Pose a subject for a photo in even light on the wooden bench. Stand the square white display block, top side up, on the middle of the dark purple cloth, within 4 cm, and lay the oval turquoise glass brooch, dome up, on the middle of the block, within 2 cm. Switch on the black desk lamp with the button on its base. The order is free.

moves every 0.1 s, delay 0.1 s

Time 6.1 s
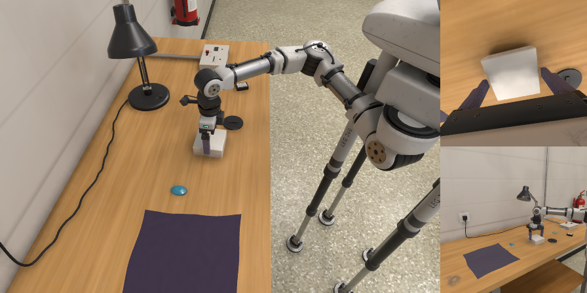C548 R489679414500600500517500599110e572622450

R500510500
hold
hold
R500500500500500500475
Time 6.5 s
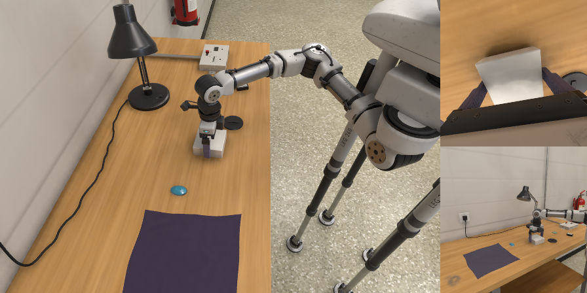C548 R489683414500600500517500599110e572624450

hold
hold
hold
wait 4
R499486495
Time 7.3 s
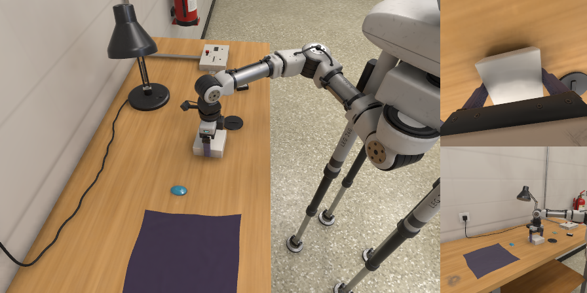C548 R489683414500600500517500599100e572624450

R498474489
R496472473
R494478459e480487487
R493487449e474489483
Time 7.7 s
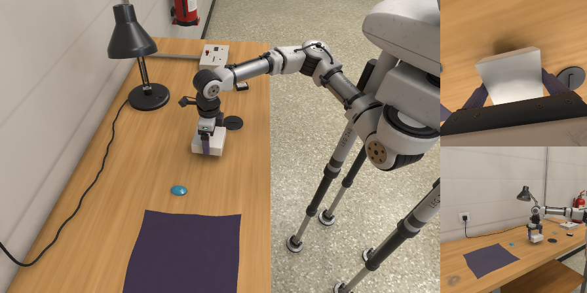C548 R489675408500600500517500599100e570621449

R492494446e472493481
R492499446e471495479
R492500446e470497477
R492500446e470498475
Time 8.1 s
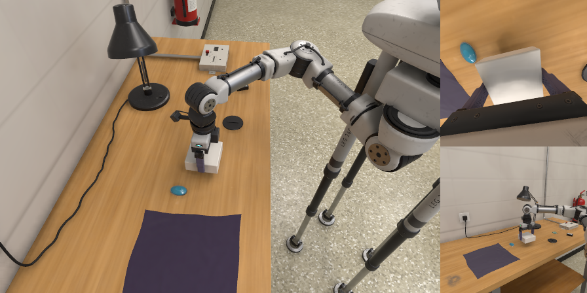C548 R485672387500600501517499599100e558617441

R493500446e470499473
R493500447e471497470
R492500447e472498468
R492500446e473499466
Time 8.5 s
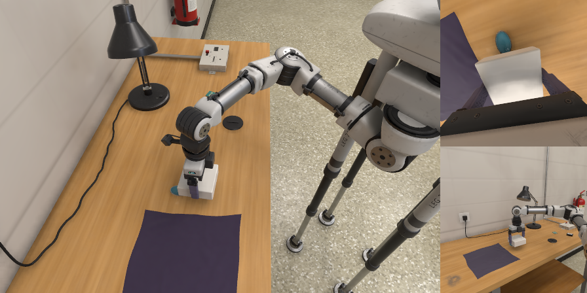C548 R482672364500600501517499599100e545616429

R492499446499500501500e474500464
R492499446e476500463
R492500447e477501460
R492502447e478502457
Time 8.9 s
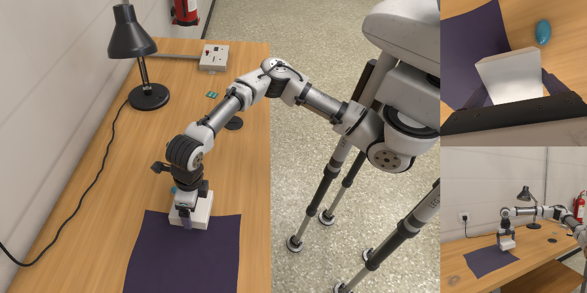C548 R479672342500600500517500599100e533616414

R493504448e481503457
R494507453e484505460
R495511461e488507467
R496515474e492509478
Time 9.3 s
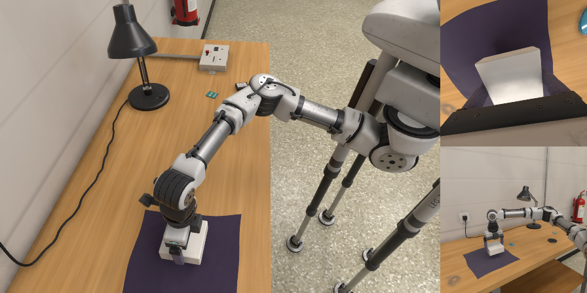C548 R475674320500600500517500599100e525618396

R498515486e495508488
R499510496
R500503499
hold
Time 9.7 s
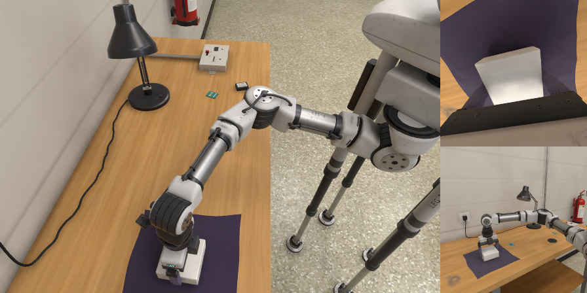C548 R474680313500600500517500599100e522621389

hold
R500502500
R500505500
R500506500
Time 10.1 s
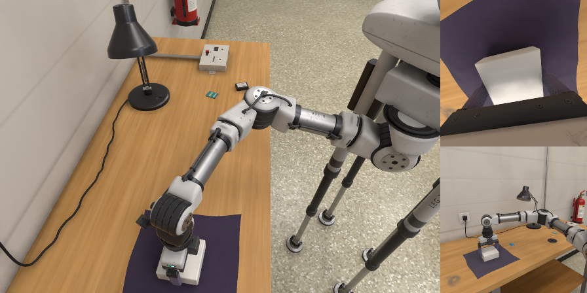C548 R474681313500600500517500599100e522621390

R500505500500500500510
hold
hold
hold
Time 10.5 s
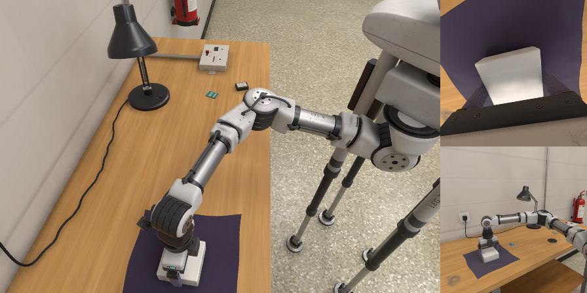C548 R474683313500600500517500599100e522622390

hold
hold
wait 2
R500486500
R500473503
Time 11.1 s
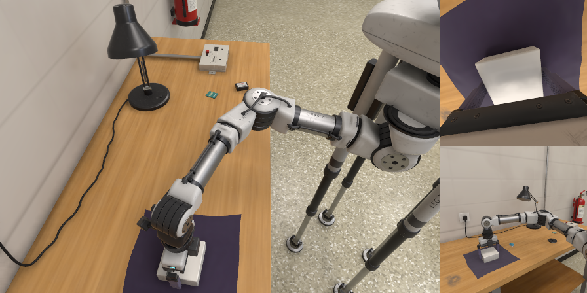C548 R474683313500600500517500599110e522622390

R498467515500501500500e506482509
R496472529500504500482e509483519
R493483542500507500500e511490529
R493496549500510499465e512497533
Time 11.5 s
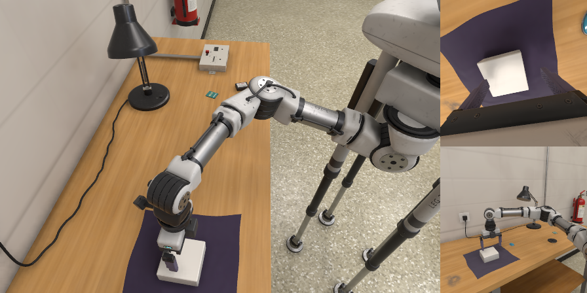C548 R473670321499600500520500598109e525616394

R493503552500512499500e513500534
R492505551500512500469e514501533
R492505551500512500500e515503532
R492506552500512500488e515502529
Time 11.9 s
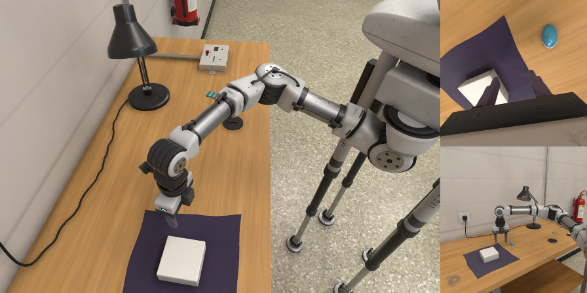C548 R470671342500600500536500593057e530616408

R493507551501512500500
R493509549501512500500
R494514542500510500500
R495519533500506500500
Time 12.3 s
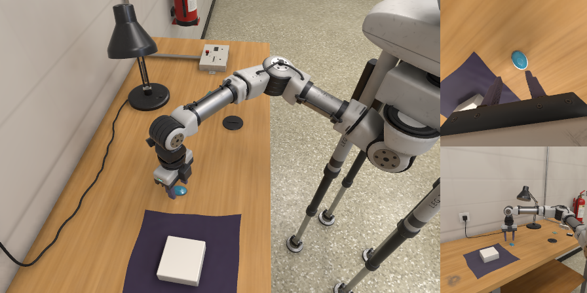C548 R467674363500600500552500585049e537617419

R497521519500503500500e505508509
R499519508
R500511503
R500504501
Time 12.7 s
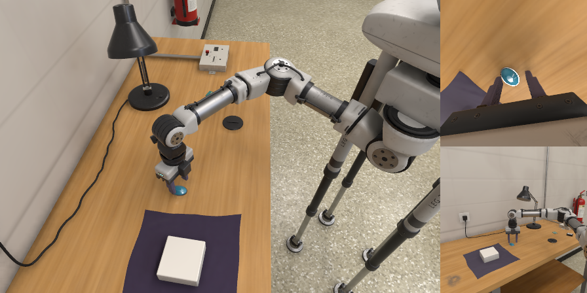C548 R466682370500600500555500583049e539621424

hold
hold
R500500498500493500500
R499499496500486500500
R499499495501482500500
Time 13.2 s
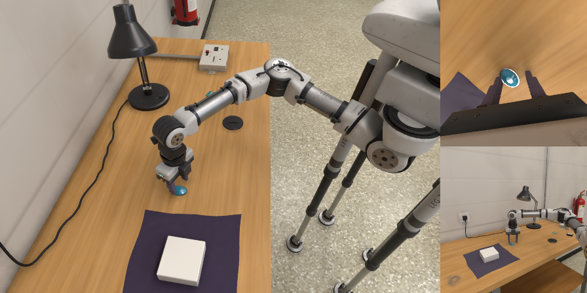C548 R466683370500600500552500585049e539622424

R499500496501482500500
R500500496500482500500e498501498
R500500495500484500500e499498498
R500500496500490500500
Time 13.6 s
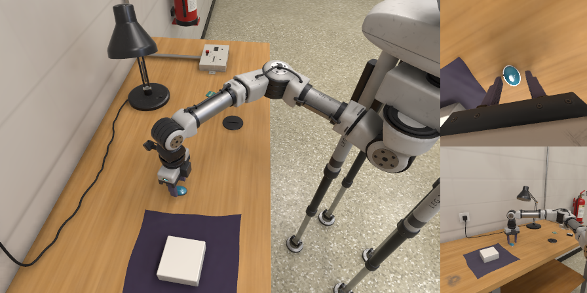C548 R466683368500600500529500596049e538623423

R500500499500496500500
hold
R500500500
hold
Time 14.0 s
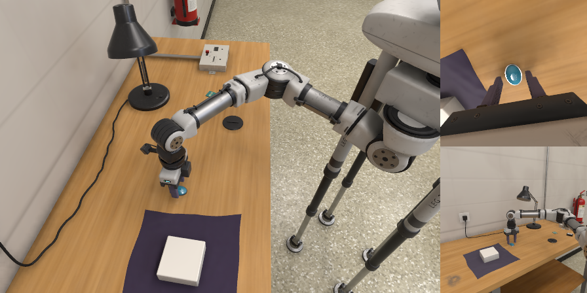C548 R466683367500600500520500598049e538623423

R500503500
R500505501
R500506501
R499506500
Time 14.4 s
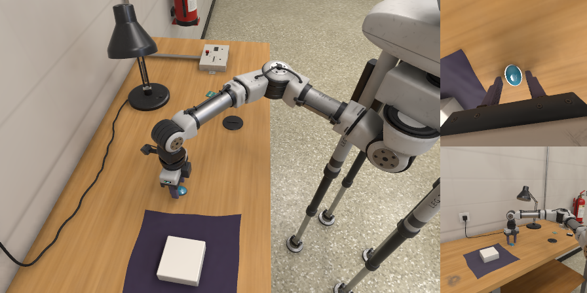C548 R466684367500600500520500598049e538623423

R499506500
R500506500
R500506500
R500500500
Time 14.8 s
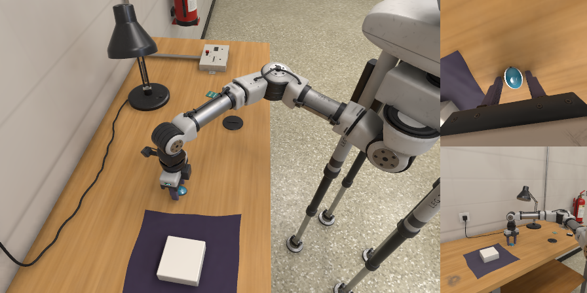C548 R465686367500600500520500598049e537625423

hold
hold
hold
hold
hold
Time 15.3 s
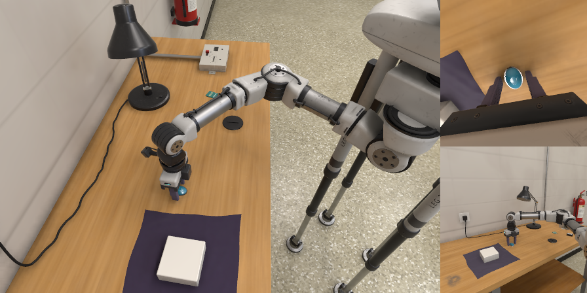C548 R465686367500600500520500598049e537625423

R500500500500500500471
hold
hold
hold
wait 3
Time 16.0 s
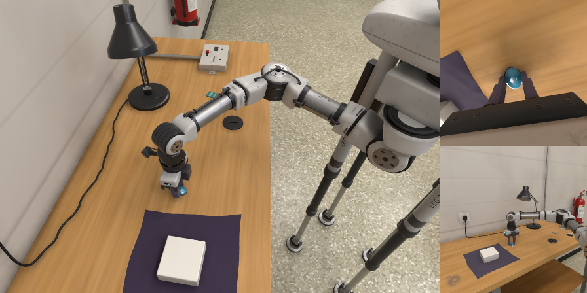C548 R466686367500600500520500598031e537625423

hold
R500485498
R501471493
R503464479
R506469464e491483481
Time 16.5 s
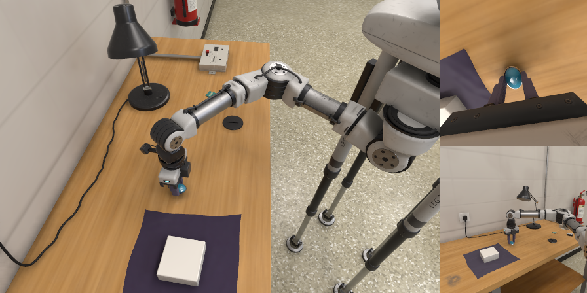C548 R466680366500600500520500598031e537622422

R507479452e487485474
R508488447e485491471
R508493445e484494468
R508494445e485496467
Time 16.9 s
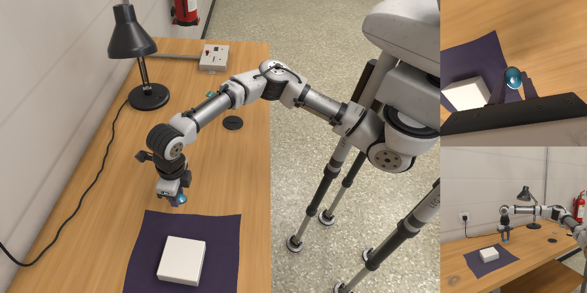C548 R468671348500600500520500598031e532617412

R508495445e486498466
R508496446e487498464
R507499450e489499466
R507505458e490502469
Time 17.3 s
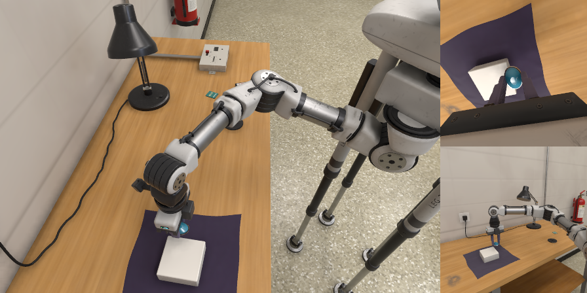C548 R472668325500600500520500598031e526615397

R504512472
R502515485
R501510494
R501504499
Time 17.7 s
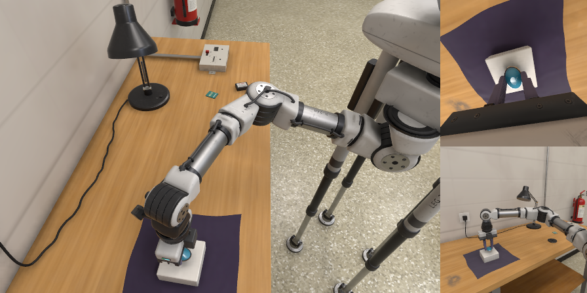C548 R473672312500600500520500598031e523617388

hold
hold
R500503501
R501505502
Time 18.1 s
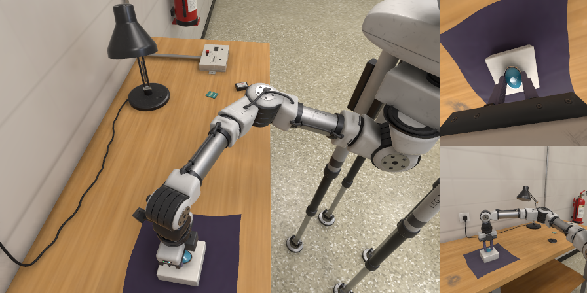C548 R474673312500600500520500598031e523618388

R501505502
R501504501500500500515
hold
R500501500
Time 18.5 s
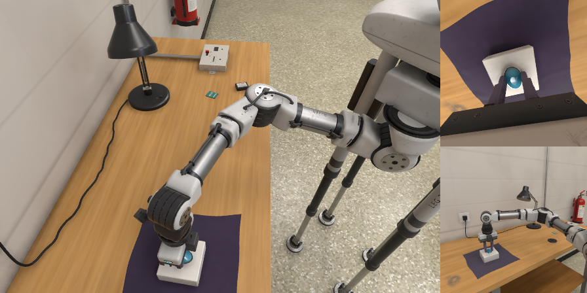C548 R474675313500600500520500598031e523619389

hold
hold
hold
R501486503
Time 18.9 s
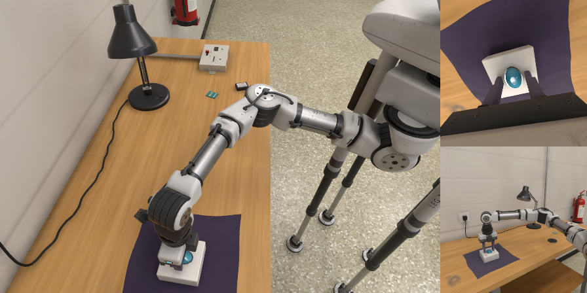C548 R474676313500600500520500598046e523619389

R503473509e506484508
R508473526500500501500
R513483542500500501495
R514492551500500502500
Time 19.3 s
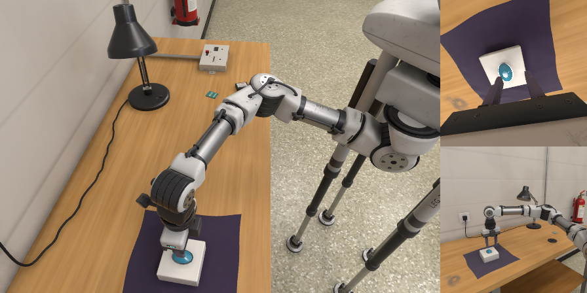C548 R476667320499600500520500598046e525614394

R514498553501500504492e525493551
R513500554501500505500e529493550
R511501555501500505500e531497548
R508502555501500506496e533500545
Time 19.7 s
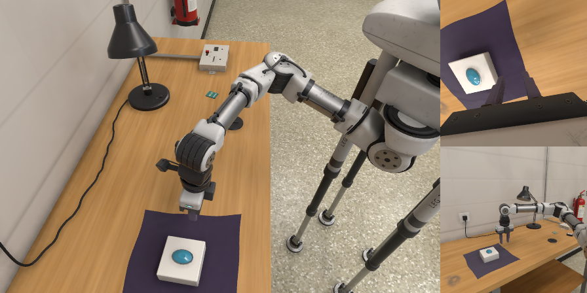C548 R482666342492600501520501598038e535611414

R506502555501500506492e535500542
R503501556501500506500e535502538
R500501556501500506497e536503535
R497502555501500506500e535505531
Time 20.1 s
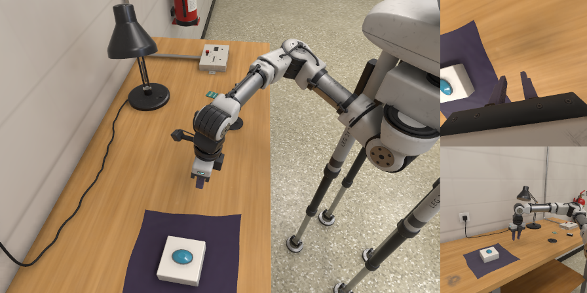C548 R484666365483599502520502598027e550612432

R496501555501500506496e535507528
R493501556501500506500e533508524
R491501556501500506497e531509521
R488501555501500507500e529509518
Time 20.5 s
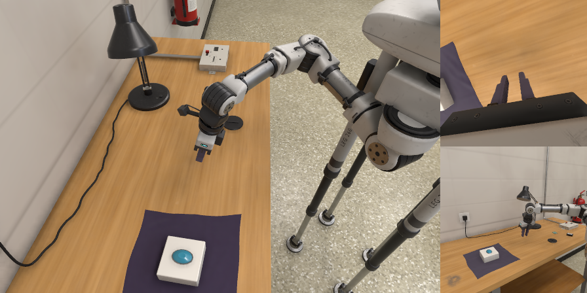C548 R482667389474597503519502598020e565615444

R486501554502500507496e525510515
R484502554502501506500e521511512
R482501553501501506497e518511510
R481501553501500506500e514512508
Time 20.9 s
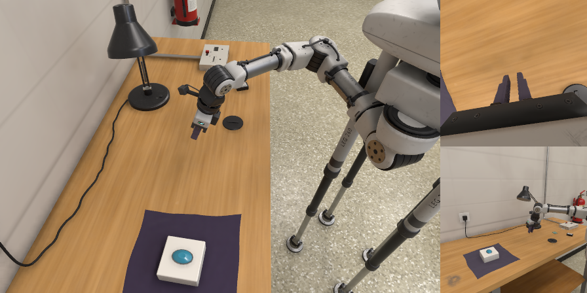C548 R476667411465594505519502598013e575619451

R480500552501500507497e510511506
R478501551501500507500e506511504
R476501551501500507500e501511502
R474500550502500507500e498513501
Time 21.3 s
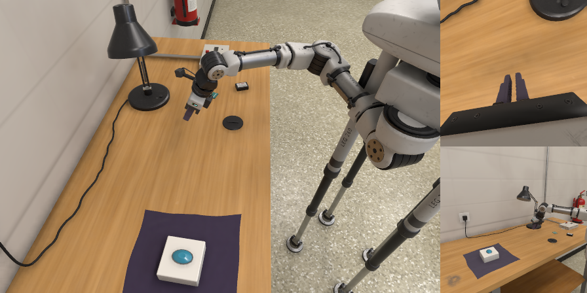C548 R467668433457590505519504598010e579624453

R473500549502500507490e493512499
R472500548501500507500e489511497
R472501548501501506500e486512495
R470502547501501506500e479510492
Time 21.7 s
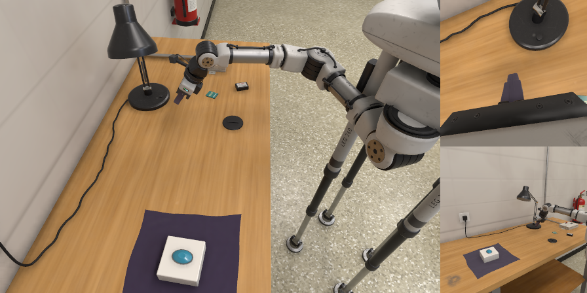C548 R457668452449586506518504598000e577629453

R470505545501500505500e474510488
R471509540e470509484
R474511532501500502500
R479514520
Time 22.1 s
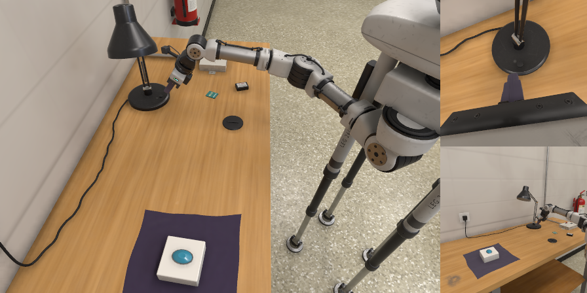C548 R444670472444583507518504598000e566633448

R486517510
R492510502
hold
hold
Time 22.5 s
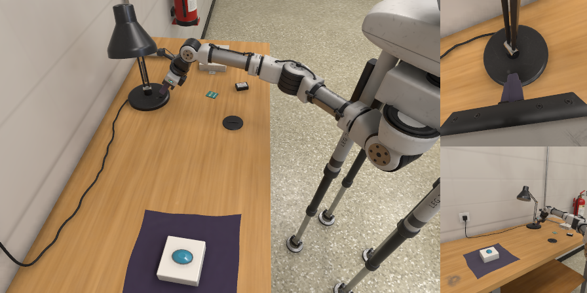C548 R439676476443582507518504598000e558636443

hold
R499500500
hold
R499501500
R497502500
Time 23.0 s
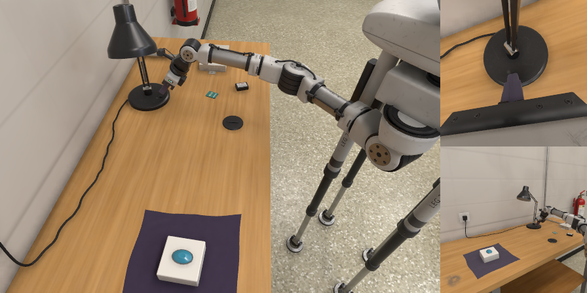C548 R439676476443582508518504598000e558636443

R496504500
R495504500
R496504501
R497504500
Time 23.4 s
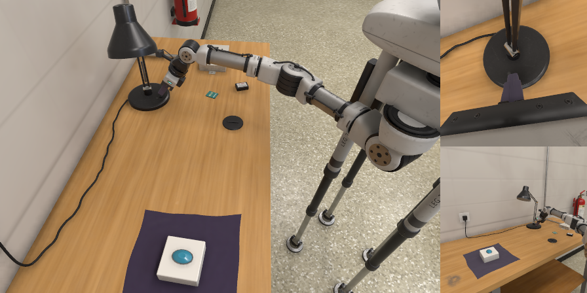C548 R437677477443582507518504598000e556637442

R498505500
R499506500
R500506500
R501507500
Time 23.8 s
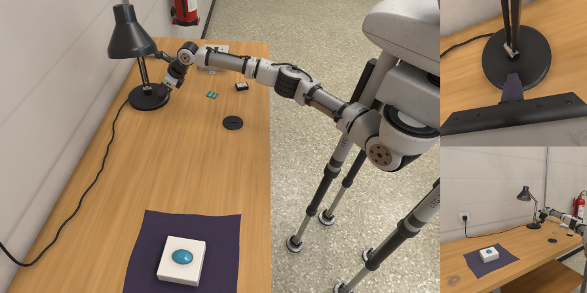C548 R436679477443582508518504598000e554638441

R500500500
hold
hold
hold
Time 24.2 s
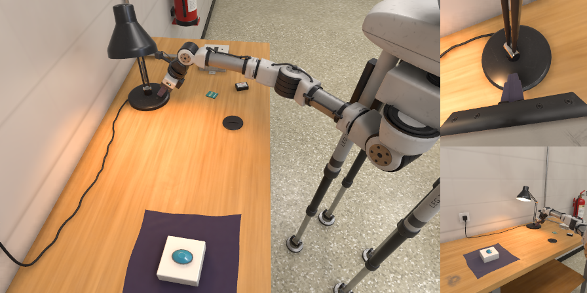C548 R436679477443582508518504598000e555638441

hold
hold
R505490498
R511479495499500500534
R520471490
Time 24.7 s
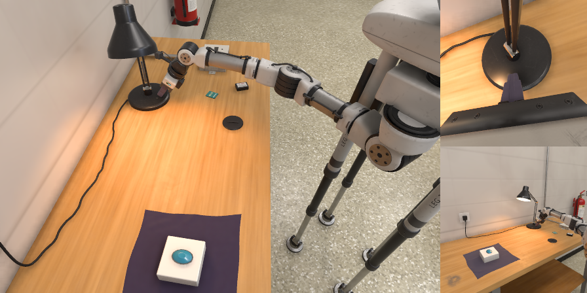C548 R437679477443582508518504598000e555637442

R526471485500500500540
R528475482500500500540e535486519
R525480482500500500540
R520486486500500500540
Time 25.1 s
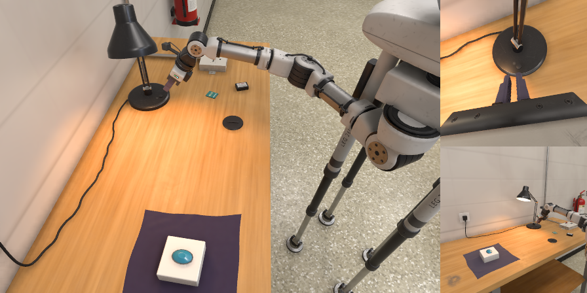C548 R447666471443582508519504598019e568633449

R515489489499500500540
R508495494499500499532
hold
R500500499
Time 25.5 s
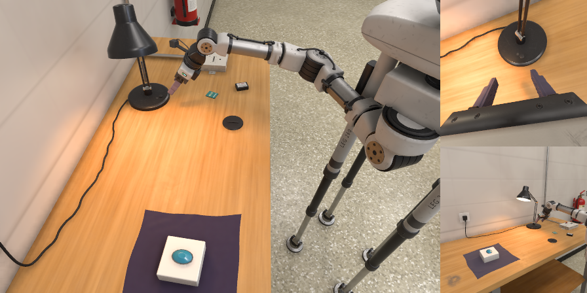C548 R454662466443582508519504598077e576630452

hold
hold
hold
hold
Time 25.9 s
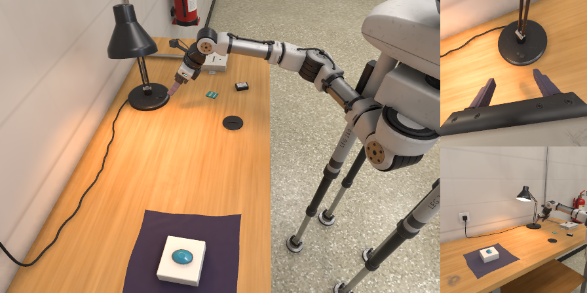C548 R454662466444582507519504598080e575630452

hold
hold
hold
hold
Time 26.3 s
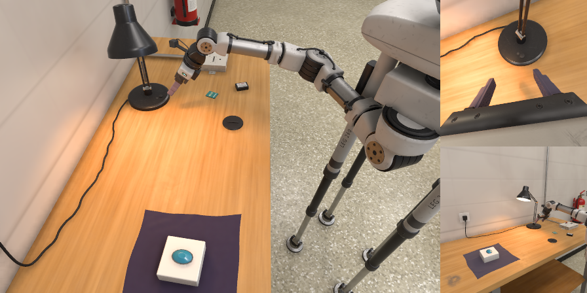C548 R454662466444582507519504598080e575630452

hold
hold
hold
hold
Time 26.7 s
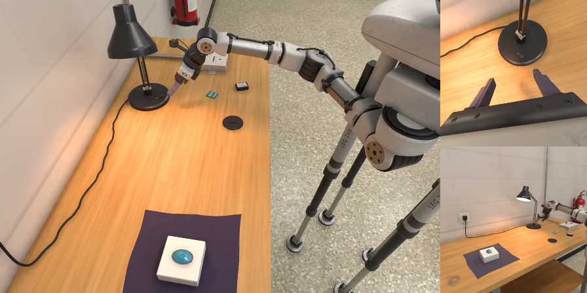C548 R454662466444582507519504598080e575630452

done
